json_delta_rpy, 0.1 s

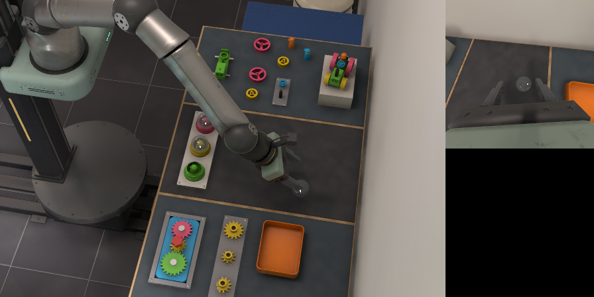R 744 -265 71, 60 15 -79, 24 -97 0, 66. Base. Camera 758 -1122 1514, -12 52 -84, 98 19 -2

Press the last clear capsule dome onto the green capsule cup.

{"arm": {"position": {"x": 3.0, "y": -0.2, "z": -4.3}}}
